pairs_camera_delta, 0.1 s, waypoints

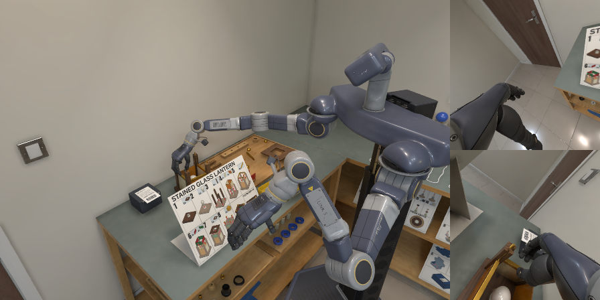R -211 106 1449, 1 89 46, -81 27 -51, 18, tips 15 30 125, 23 63 126, 6 62 126, -9 41 61, -22 40 54. L 75 231 801, 5 87 49, 96 -17 20, 96, tips 15 12 123, 21 -106 124, 4 -106 125, -13 -107 122, -28 -104 102. Base. Camera 963, -4 -87 -49

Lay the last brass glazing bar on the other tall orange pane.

R: position x=-1 y=-9 z=-5 rotation rx=-0.1 ry=+0.0 rz=-0.1 grip=-1 thumb thumb_x=+0 thumb_y=+0 thumb_z=+0 index index_x=+0 index_y=+0 index_z=+0 middle middle_x=+0 middle_y=+0 middle_z=+0 ring ring_x=+0 ring_y=+0 ring_z=+3 little little_x=+1 little_y=+0 little_z=+3 | L: position x=+0 y=+0 z=+0 rotation rx=+0.0 ry=+0.0 rz=+0.1 | base forward=+0 left=+0 turn_left=+0.0
